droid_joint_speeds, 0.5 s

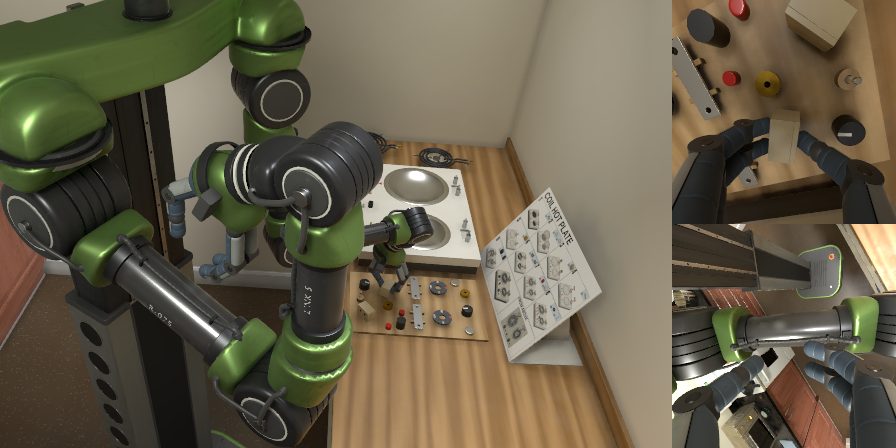R joints -1 61 118 -1 112 1, 304 -213 1597, -47 -1 -88, 88 0 -47, 40, tips 0 -29 145, 12 28 146, -12 28 146. L joints 57 1 86 -28 -106 -57, 247 544 906, 11 1 -99, -99 -6 -11, 21, tips 0 19 145, 12 -19 146, -12 -19 146. Torso joints 825. Base. Camera 689 -589 2049, -38 69 -62, 85 52 6

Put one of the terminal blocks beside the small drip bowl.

[0.00, 0.00, 0.00, 0.00, 0.00, 0.00, 0.68, 0.000, 0.000, 0.000, 0.000, 0.000, 0.000, 0.000, 0.000, 0.000, -0.54, -0.09, 0.28, -0.27, 0.44, -0.97, 0.95, 0.000, 0.000, 0.000, 0.000, 0.000, 0.000, 0.000, 0.000, 0.000, 0.000, 0.000, 0.000, 0.000]
